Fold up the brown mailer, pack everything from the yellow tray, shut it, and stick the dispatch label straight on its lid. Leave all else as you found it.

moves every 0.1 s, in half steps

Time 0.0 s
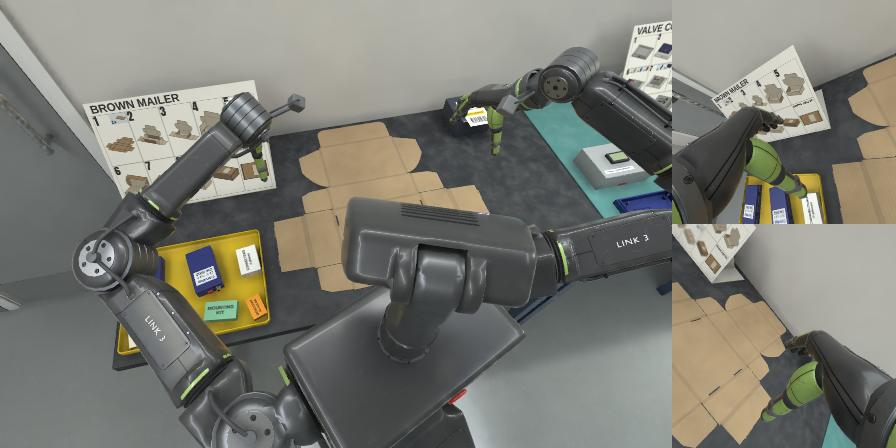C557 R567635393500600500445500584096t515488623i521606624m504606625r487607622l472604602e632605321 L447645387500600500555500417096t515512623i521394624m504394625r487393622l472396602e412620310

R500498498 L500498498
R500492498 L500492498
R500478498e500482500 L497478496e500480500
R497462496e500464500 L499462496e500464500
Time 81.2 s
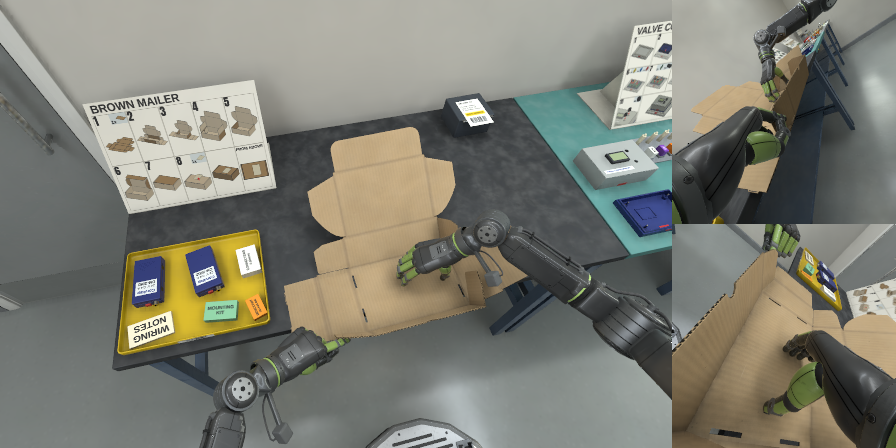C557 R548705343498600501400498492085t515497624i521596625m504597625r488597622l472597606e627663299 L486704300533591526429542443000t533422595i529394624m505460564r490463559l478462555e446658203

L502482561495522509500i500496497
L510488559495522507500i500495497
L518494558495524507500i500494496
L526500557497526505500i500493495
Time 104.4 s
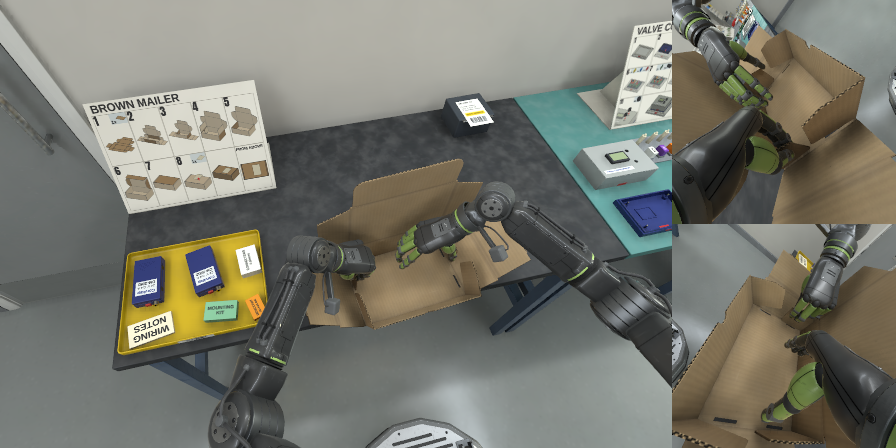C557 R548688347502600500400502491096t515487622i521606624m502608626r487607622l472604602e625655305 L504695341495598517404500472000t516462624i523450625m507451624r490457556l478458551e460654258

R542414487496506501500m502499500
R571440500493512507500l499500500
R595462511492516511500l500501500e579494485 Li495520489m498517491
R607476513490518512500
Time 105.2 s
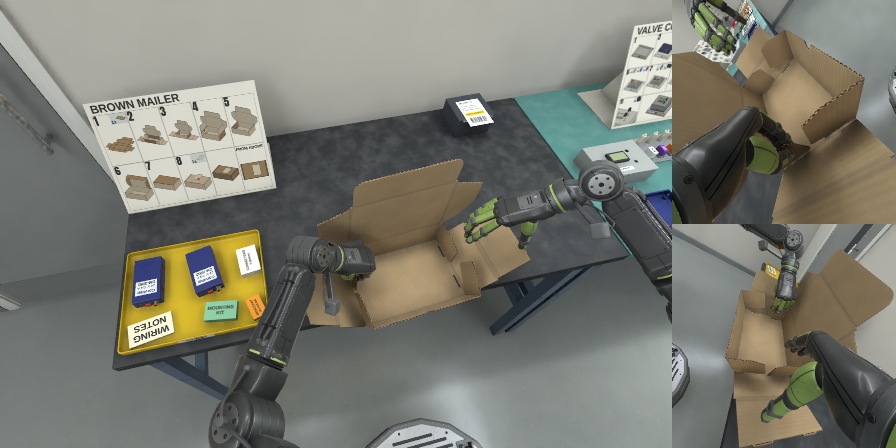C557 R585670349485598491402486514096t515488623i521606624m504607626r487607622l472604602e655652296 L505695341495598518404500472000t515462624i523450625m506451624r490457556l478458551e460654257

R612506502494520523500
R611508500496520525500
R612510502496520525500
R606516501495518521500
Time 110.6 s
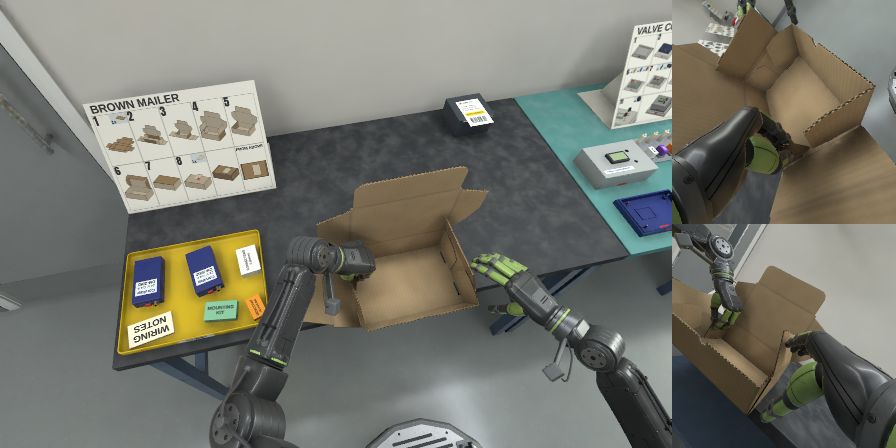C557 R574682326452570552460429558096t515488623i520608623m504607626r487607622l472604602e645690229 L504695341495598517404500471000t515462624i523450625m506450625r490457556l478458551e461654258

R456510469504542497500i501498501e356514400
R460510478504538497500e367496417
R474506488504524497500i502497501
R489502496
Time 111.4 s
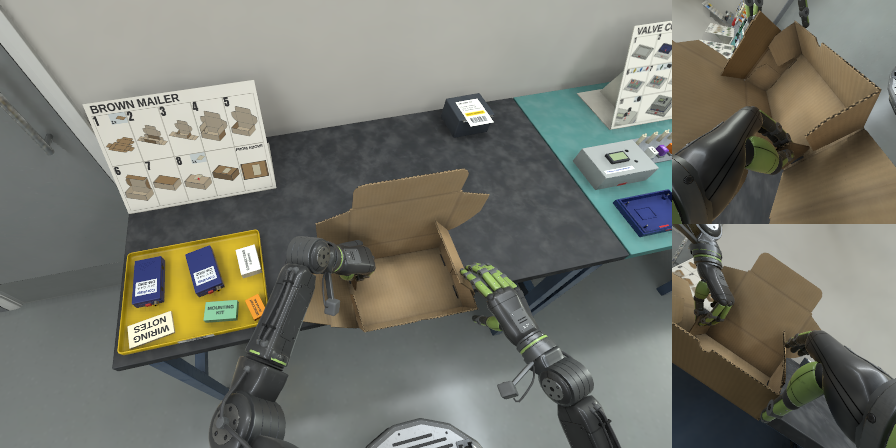C557 R568684323466569564473428564096t515488623i521606624m504607626r487607622l472604602e619690211 L504695341495598517404500471000t515462624i523450625m506450625r490457556l478458551e461654258

Ri502494502
Ri501493502
Ri501491503
Rt500502501i500490504m500497500r500498500l500499501
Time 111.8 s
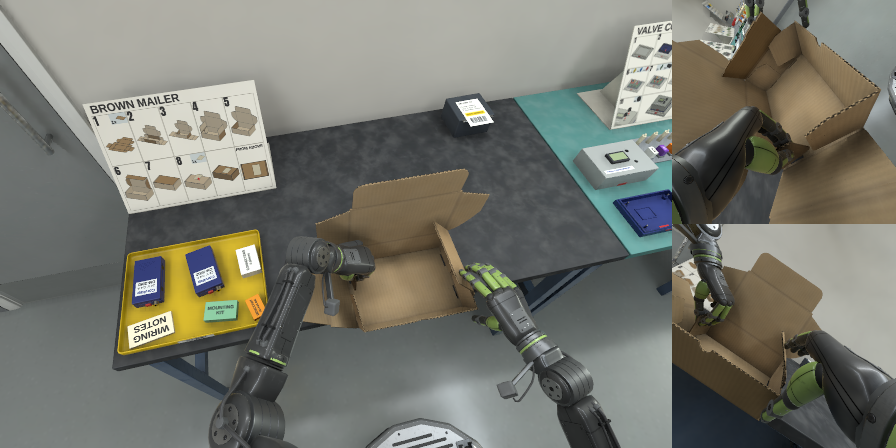C557 R568684323466569564473428564096t515488623i522603625m504607626r487607622l472604602e619690211 L504695341495598517404500471000t515462624i523450625m506450625r490457556l478458551e461654258

R498500502500498500500t500511502i500483502m500488500r500488500l500491505
R495498509502494500500t500512501i499487500e520506523
R492498513502494500500t500513501i500492499m500489500r500490499l500491504e530508532
R492498513502494500500t500506500i500499499m500491499r500491500l500496502e530508534
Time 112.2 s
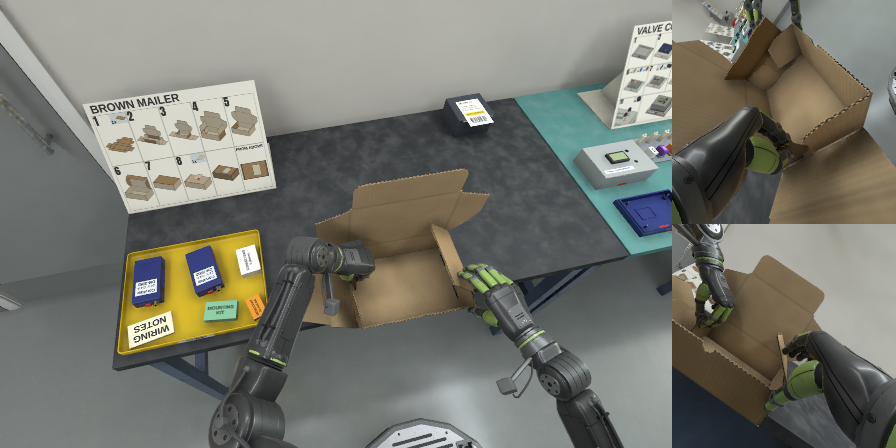C557 R567684325464568564471427562076t515501626i520591625m504593626r488593622l472594607e622691215 L504695341495598517404500471000t515462624i523450625m506450625r490457556l478458551e461654258

R492498513504494499500t501506501i500499501m500499500r500497500e526508532
R490496516504492501500t500504501e519506531
R490494516504492501500t500501501i501496500m500499500r500499500l500498501e515506530
R490492514504494501500t500503499r500495500l500495501e515504530
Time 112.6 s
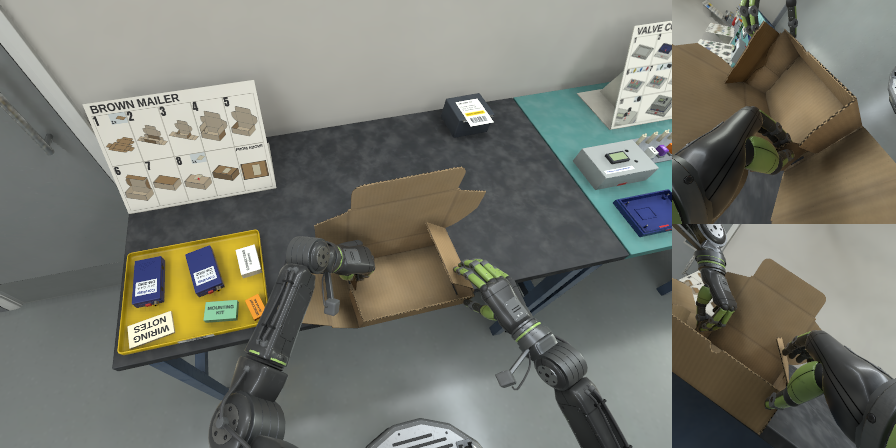C557 R565683328461566564469425559073t515502626i520589626m504592626r488591622l472593608e626693221 L504695341495598517404500471000t516462624i523450625m506451625r490457556l478458551e461654258

R490494512504494499500e517504530
R490494514504492499500e517502532
R490498514504490501500t501504500i501498500m500499500r500498500l500498500
R490502514502488502500t501505500i501497500m500498500r500498500l500498500
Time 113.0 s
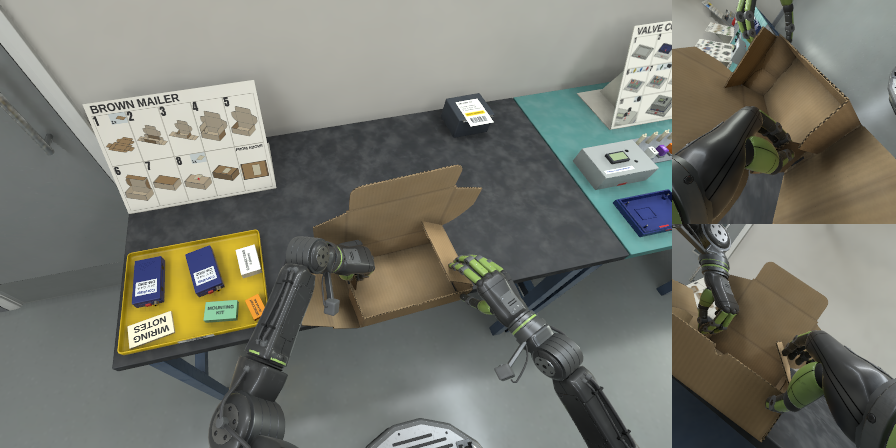C557 R563683331456565563466424555070t514503625i520587625m504589625r488585622l472587609e630693227 L504695341495598517404500471000t516462624i523449625m506451625r490457556l478458551e461654258

R492504513500486498500i501497500r500498500l500498500
R494506513495484495500t501505500i501497500m500497500r500497500l500498500
R494506511491482493500t500505500i501496500m500497500r500497500l500497500
R493508509486480490500t500505500i501495500m500497500r500497500 Li494524486m499511494
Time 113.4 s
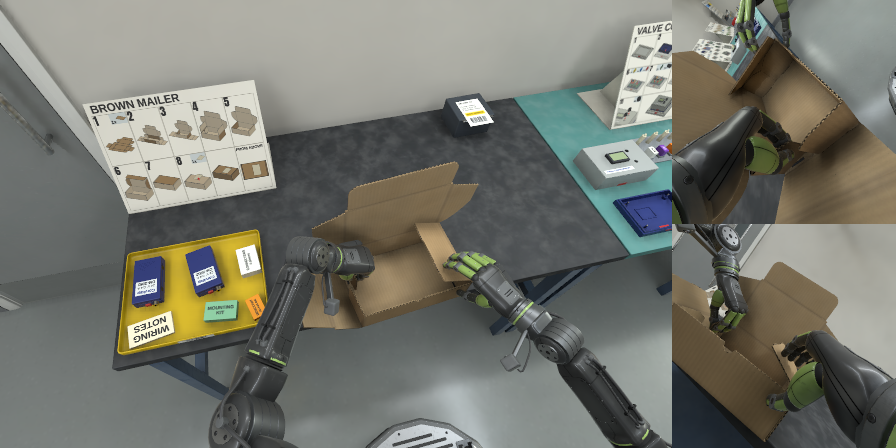C557 R561685334452569554456428554064t515506625i521585625m504585625r488582622l472584609e639692238 L504695341495598517404500471000t516462624i523449625m506452624r490457556l478458551e461654258

R493508509484478486500t500505500m500497500r500497500l500497500
R495508509483480483500t500506500i500495500m500497500r500497500l500497500
R497508509483482483500t500506500i500495500m500497500r500497500l500497500 Lt505460476m501509496
R497508507483482483500t500506500i500495500m500497500r500497500l500497500
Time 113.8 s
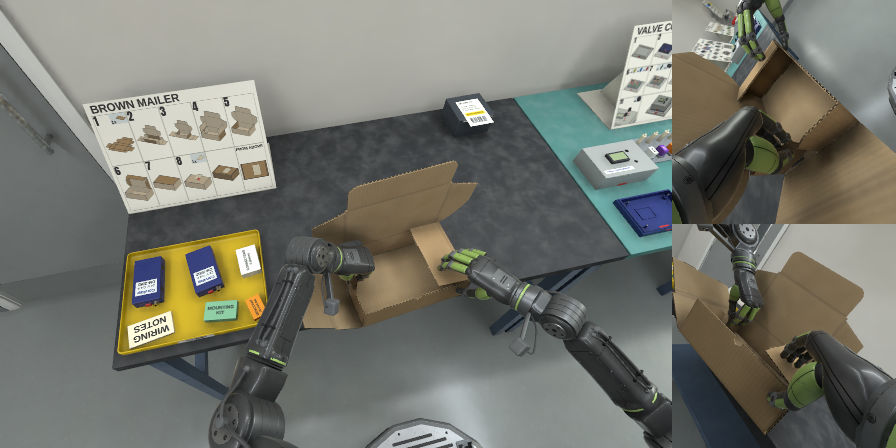C557 R560687335455581538441441555056t516511625i521581625m504582625r488578622l472580609e647687253 L504696341495598517404500471000t516462624i523449625m502452625r490457556l478458551e461654258

R499508506483484481500t499505500i500495500m500496500r500496500l500497500
R501508508480486479500t499503500m500497500l500497500
R499508508480490477500t499501500i500498500m500498500
R499508506482490477500t499499500i500501500
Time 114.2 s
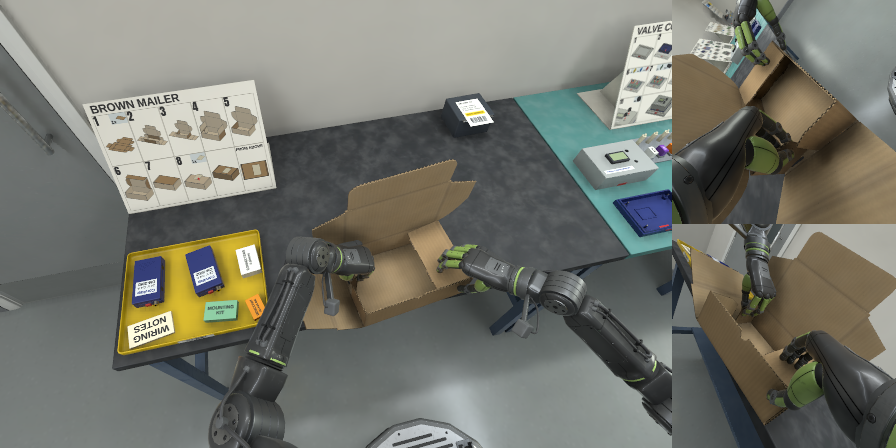C557 R560688336466591523428459556051t516513625i521577625m504580625r488576621l472577609e649682267 L504696341495598517404500471000t516462624i523449625m502452625r490457556l478458551e461654258

R500508502485492482500t499502500i500498500m500497500l500497500 Lt504460476
Rt499501500i500498500
hold
Rt499501500m500498500l501498500
Rt499502500i500499500r499500500
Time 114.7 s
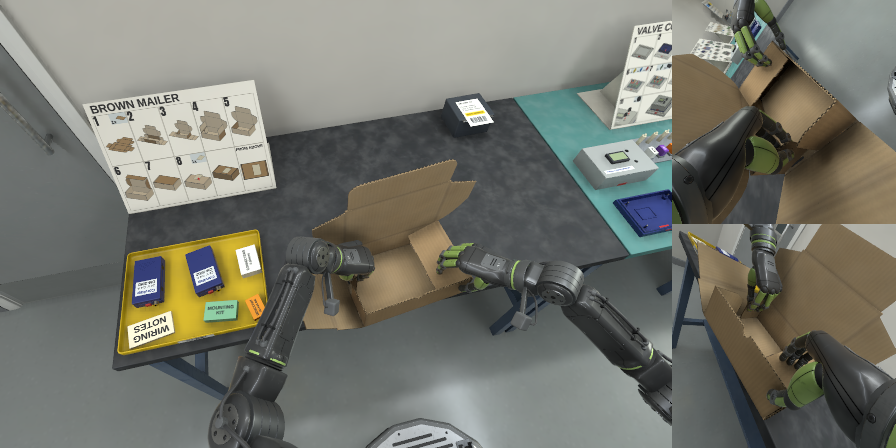C557 R560689336470594518425465556048t516513625i521576625m504576625r488576621l472574609e648680272 L504696341495598517404500471000t516462624i523449625m502452625r490457556l478458551e461654258

R508510501494494489500t499499499i500502500m500502500r500503500l500502501 L504500497t503460476
R521516505488484476500t499493500i500510501m500510501r500510501l499512501
R524516510487474472500t499487500i500517500m500516500r501510501l500520498 L504498499t503460476m503511494
R522514513488468474500t499488500i500515500m500515500r500511500l501515498 L502496500
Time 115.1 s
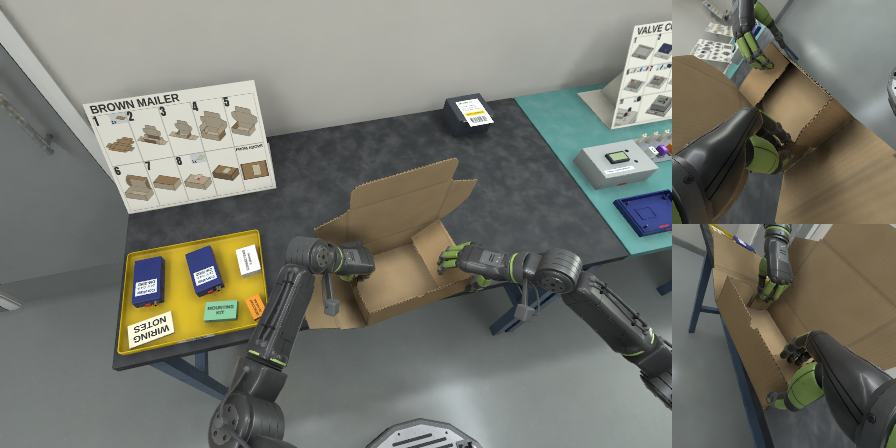C557 R564692337482598511416479549064t515507625i521585626m504586626r488586622l472586610e649675278 L504695341495598517404500471000t515462624i523449625m503451626r490457556l478458551e461654258

R518510511490464477500r499511499
R514508514491462481500r499509499l500503499
R511508516494460489500r499506500l500503499 L502498498
R507510519497458496500r499502500
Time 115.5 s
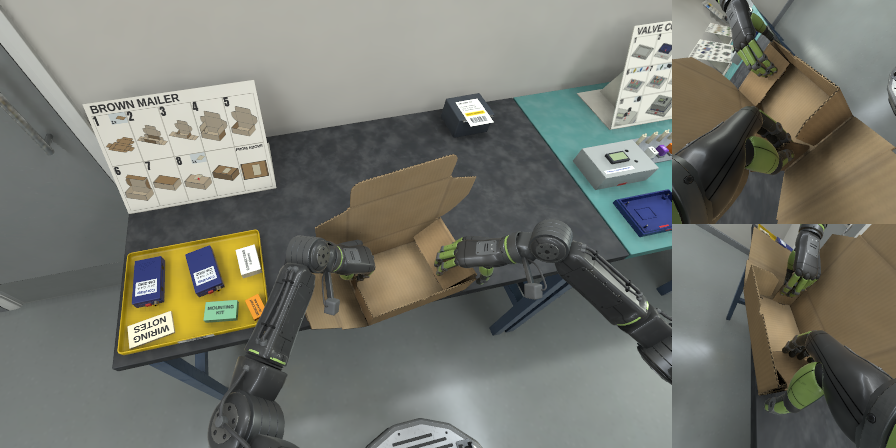C557 R567694340494600502403493525080t514499624i521594626m504595625r488598621l472595607e647668288 L504695341495598517404500471000t516462624i523449625m505451626r490457556l478458551e461654258

R508514523498458500500m500499500r499500500 Lt502461476i493524485
R508514525498458500500r500497500
R506514525500458502500r500496501
R504512526501456504500
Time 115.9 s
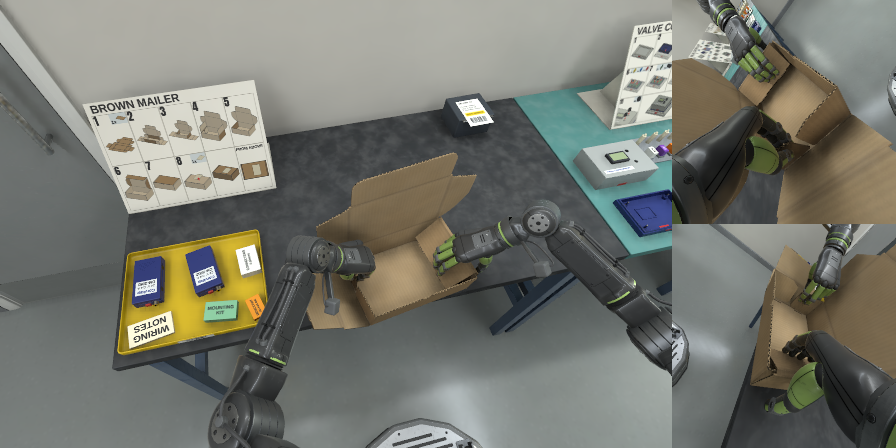C557 R569697346493600499400493494080t514499624i521594626m504595625r487597621l472596607e641664294 L504695341495598517404500471000t515462624i523450624m505451626r490457556l478458551e461654258

R502512524499456506500m499498500
R500510526499458506500
R500510526499458506500
R500510526497458507500
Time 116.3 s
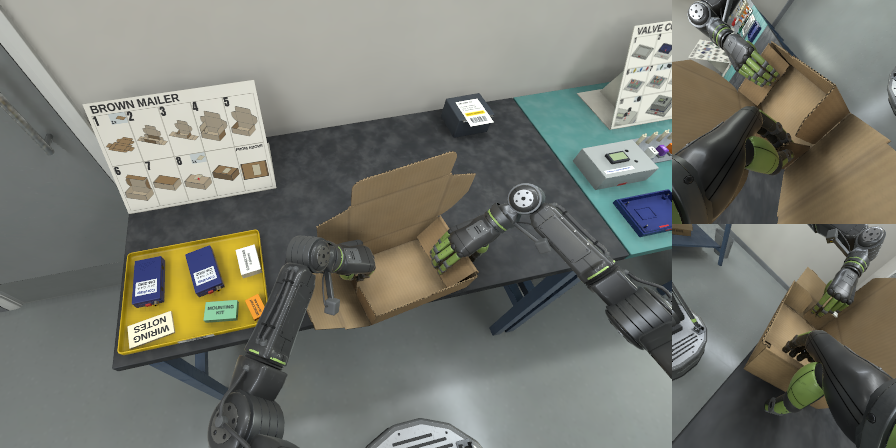C557 R568700352489599495408488462081t514499624i521595626m504595625r487595622l472596607e630658302 L504695341495598517404500472000t515462623i523450624m505450626r490457556l478458551e460654258

R501506516499470504500
Ri500499500
R504500499
Ri500498500 Lt503461477m500513492
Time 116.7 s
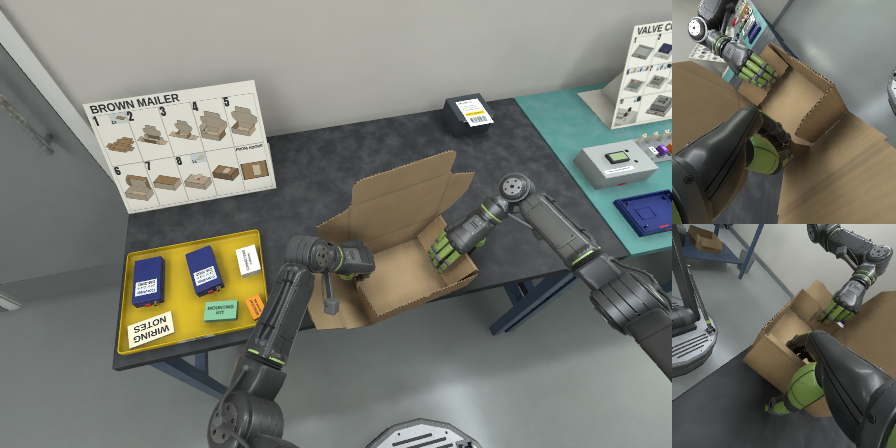C557 R568701354488599493414486450081t514499624i521596625m503594625r487595622l472596607e623653306 L504695341495598517404500472000t515462623i523450624m505450626r490457556l478458551e460654258

hold
Rm501499500
Rt502510500i500501500m501501500r500490500l499495502
Rt504525500r500482500l496491503
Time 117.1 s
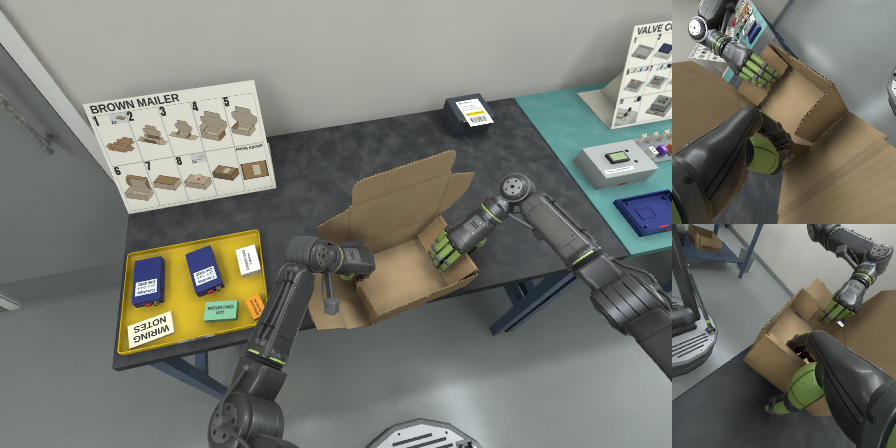C557 R568701354488599493414486451078t515502625i521596625m504594625r487592622l472595607e623653306 L504695341495598517404500471000t515462623i523450624m506450626r490457556l478458551e460654258

Rt504531501r497485501l497483505
Rt503531498i500491500m500490500r501494499l498483503
Rt503529495i500481501m499486501r501486499l499483502
Rt503528492i503489503m498490503r501483497l502483500
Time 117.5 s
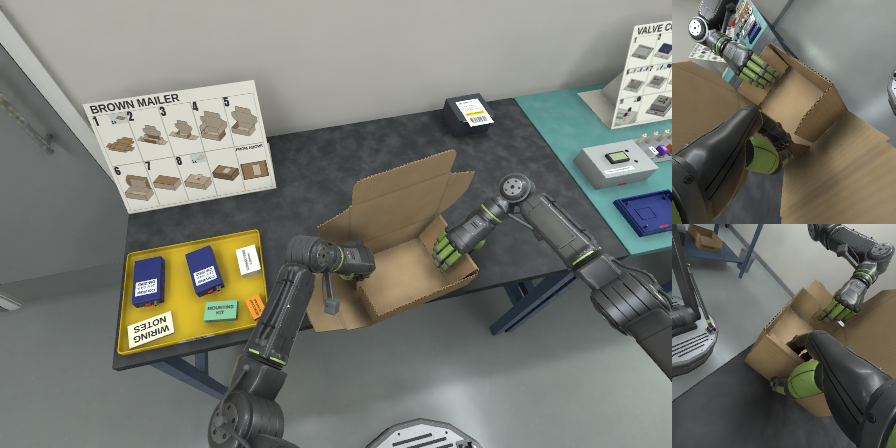C557 R569701354488599493414487451037t520534625i521587626m504586626r487580622l468574612e623653306 L504695341495598517404500471000t515462624i523450624m506450626r490457556l478458551e460654258

Rt503533487i503483499m499485499l503484499
Rt501533485i501481498m500484497r499491497l504484498
Rt500531483i499482497m501484496r500493498l504484497 Lm499511494
Rt498527485i498483496m501486497r500493498l504485496
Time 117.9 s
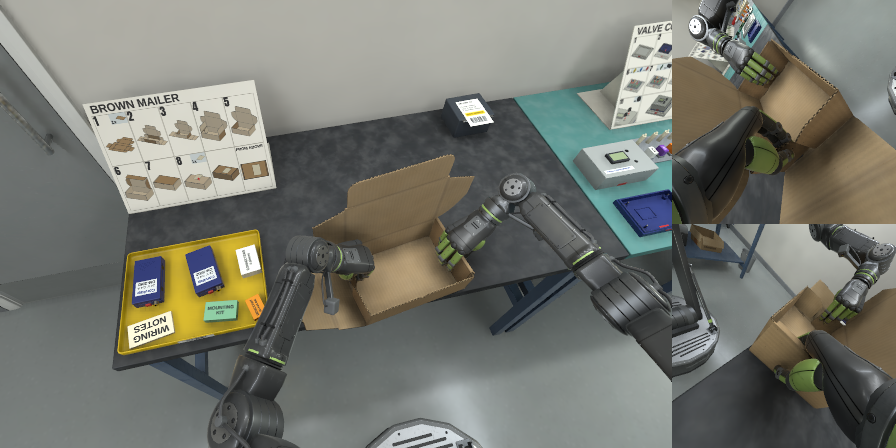C557 R569702354489599493414487450003t522550622i523570626m503568624r486565619l471560612e624653306 L504695341495598517404500471000t516462624i523450625m506451625r490457556l478458551e460654257

Rt495520488i498483495m501487497l506486496
Rt493516490i497483494m501487496r501495498l506488496
R496494499
Rt492507495i499487497r501497498
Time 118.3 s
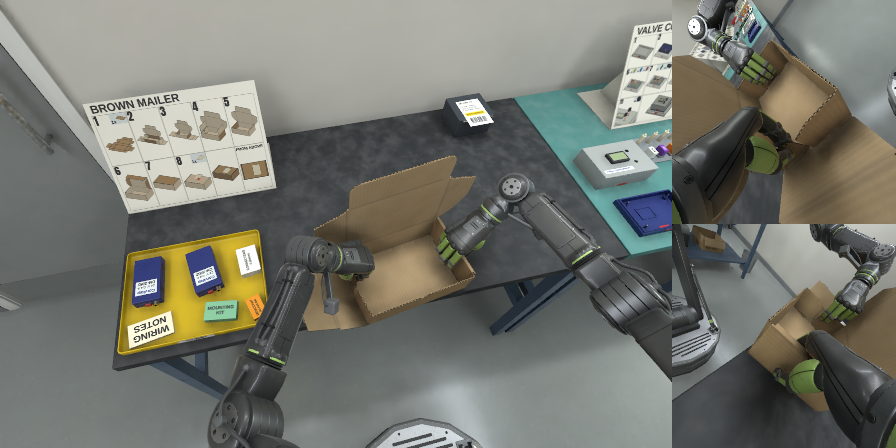C557 R569702354489599493415487450003t520545623i521564624m504561624r487560618l471556611e623653306 L504695341495598517404500471000t516462624i524450624m507451625r490457556l478458551e460654257

Rt491509494r501494498l506491496
R498500498t494509495i501490498m501493497r501493497
R500506498m500496498l506492497
R500510498t495513495m500495498r501494496l506492497
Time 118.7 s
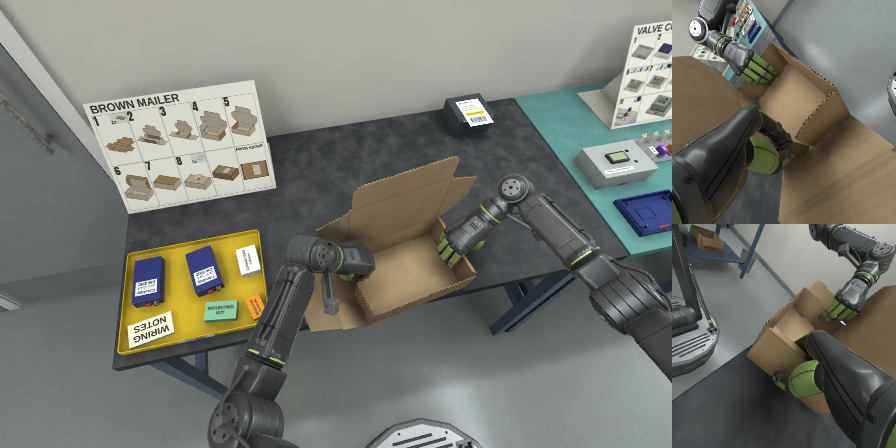C557 R568702354489599493414487450004t519540623i522560624m505558623r487555616l472552609e623653306 L504695341495598517404500471000t516462624i524450624m507451625r490457556l478458551e460654257

R500510498i499492498m500494498r501493496
R500514498i499492498m500493497l506492496
R502516498
R502516500
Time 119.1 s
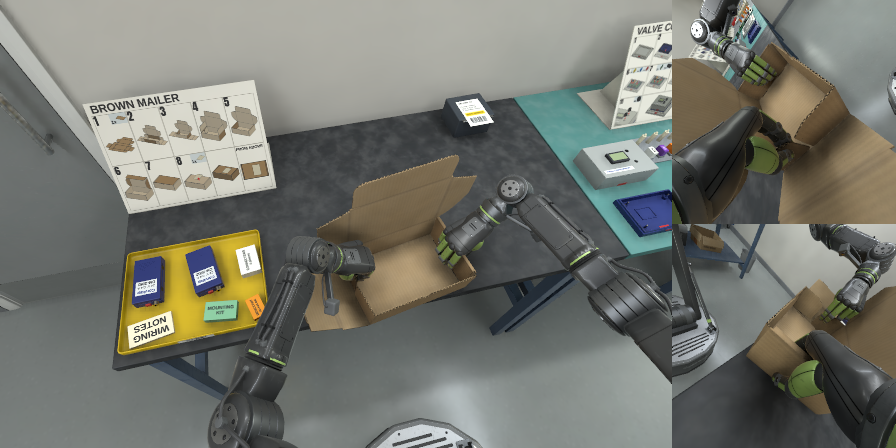C557 R568703354488599493415486450004t519538623i522558624m504556622r488553614l473550609e622653306 L504695341495598517404500471000t516462624i524450624m508451625r490457556l478458551e461654258

R504516499
hold
hold
R504516499t497510497i499493498
R504520499i499491498
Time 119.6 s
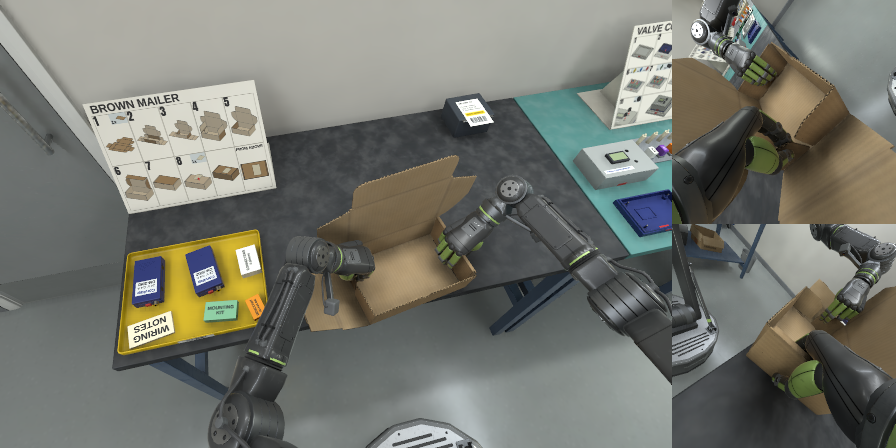C557 R568703354488599493415486450004t519538624i522558624m504555622r488553614l473550609e622653306 L504695341495598517404500471000t516462624i524450624m508451625r490457556l478458551e461654258

R504522499i499491497
R506522497i500491497m500495498l503496498
R508524497m500494498r500498499
R508524499t497511496i499491497m501493497l502497499 Li493524486m497513493
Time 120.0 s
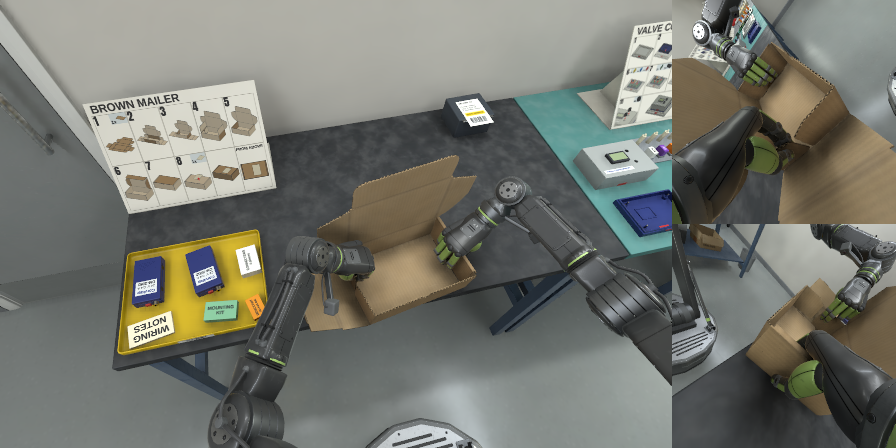C557 R567704354487599494415486450004t519535624i522555624m504553621r488551613l475548608e621653306 L504695341495598517404500471000t516462624i524450624m508451625r490457556l478458551e461654258

R508524499
R510520496
Rr501496498
Rr501494496l502497498
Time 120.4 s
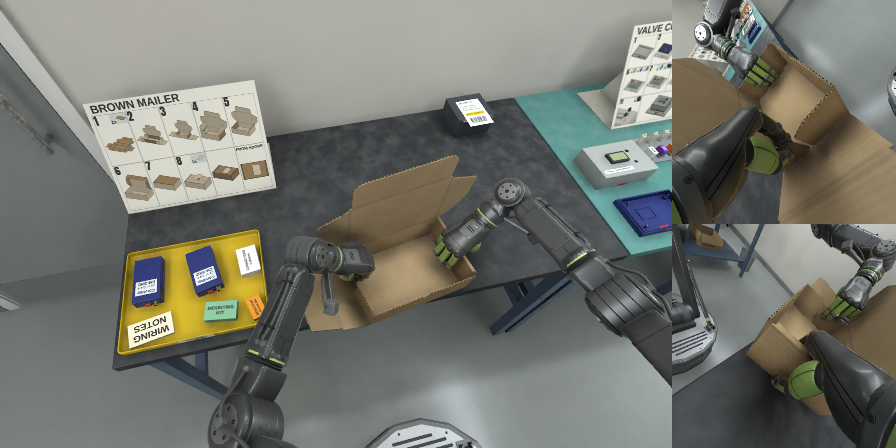C557 R567705354487599494415486450004t519534624i521554624m505552621r488550613l475548608e621654305 L504695341495598517404500471000t516462624i523450625m508451626r490457556l478458551e461654258

Rr501493495l502496498
R510518498498502498500t498509497i500495498m500496498
R512522498
R512524498t498510497r501496498
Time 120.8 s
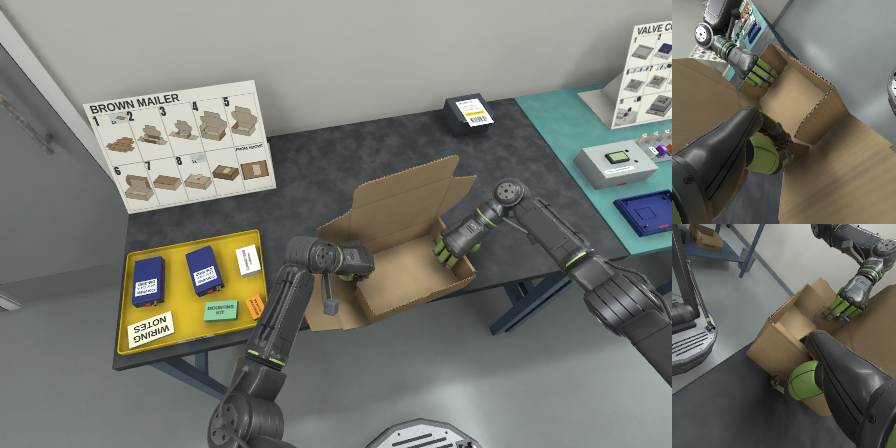C557 R567705354488599494415486450004t519534624i522554624m505552620r487549611l475547607e620653306 L504695341495598517404500471000t516462624i523450625m508451626r490457556l478458551e461654258

R512526498i499495498r501495497l502496498
R512528498
R512530496
hold
Lt504461478m497514492
hold
